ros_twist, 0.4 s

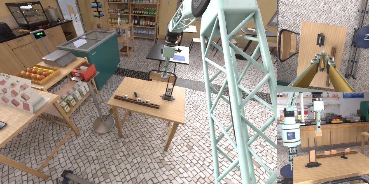R 937 267 327, 0 1 -100, -100 1 0, 5. Base. Camera 59 235 880, 70 22 -68, 30 -95 0

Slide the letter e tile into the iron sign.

twist: {linear: {x: 0.065, y: -0.141, z: 0.021}, angular: {x: 0.00, y: 0.00, z: 0.00}}
gripper: {position: 0.000}
cmd_vel: {linear: {x: 0.000, y: 0.000}, angular: {z: 0.000}}
